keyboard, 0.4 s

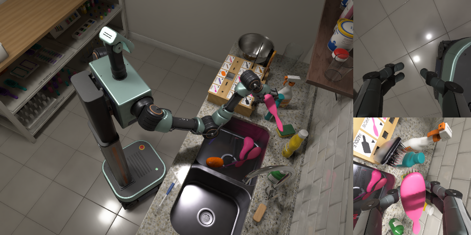R 519 1013 790, 65 75 11, 75 -66 3, 34, tips 0 -25 145, 12 26 146, -12 27 146. L -371 1807 1143, -2 99 15, 55 14 -83, 32, tips 0 25 145, 12 -24 147, -12 -23 146. Base. Camera 2193, 3 84 55, 100 -4 0

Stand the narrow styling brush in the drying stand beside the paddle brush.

R> d4 r28 w49 i16 e27 l3 x15
